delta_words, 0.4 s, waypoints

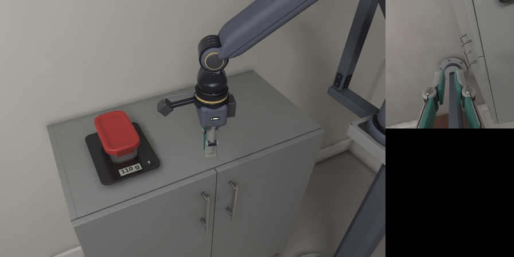R 38 515 537, 1 100 0, -16 0 99, 15. Camera 710, 0 65 76, 100 0 0

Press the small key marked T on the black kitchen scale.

R left 73 down 18 away 57 cw 8 tipleft 1 close 15
